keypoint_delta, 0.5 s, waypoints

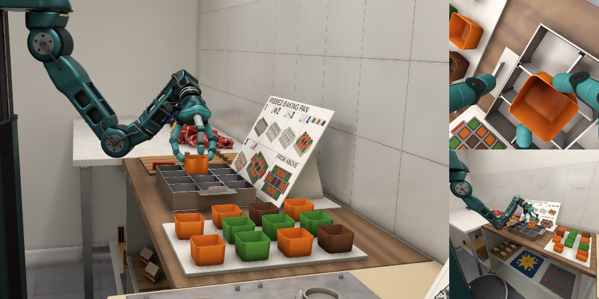R -67 285 1347, 13 89 -43, -25 45 86, 68, tips 0 -42 152, 37 21 152, -37 21 153. Base. Camera 424, 0 20 98, 100 -2 0

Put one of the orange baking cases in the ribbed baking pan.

R486503647498508509498500503t500500500i499499500m502499500
